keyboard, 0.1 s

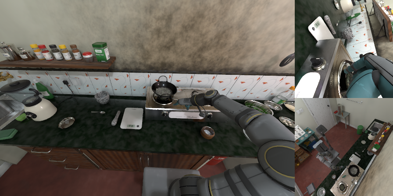R 222 479 458, 5 92 40, -93 -10 35, 55, tips 13 -8 104, 13 83 106, 5 37 62. Base. Head 3 41. Camera 698, 0 66 75, 100 0 0

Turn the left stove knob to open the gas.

> a12 f5 s7 i3 q2 l1
